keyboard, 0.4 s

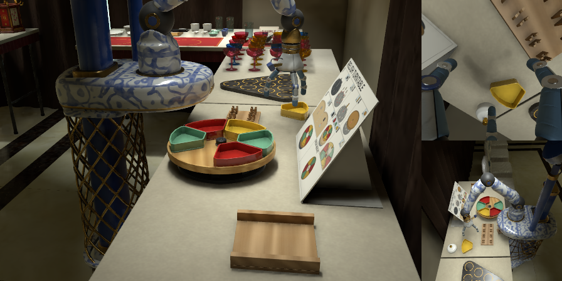R 254 465 1465, -1 100 0, -13 0 99, 134, tips 0 -75 146, 66 38 146, -65 38 147. Base. Camera 574, -1 39 92, 100 2 0

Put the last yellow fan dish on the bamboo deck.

> d43 f22 w84 q10 x1
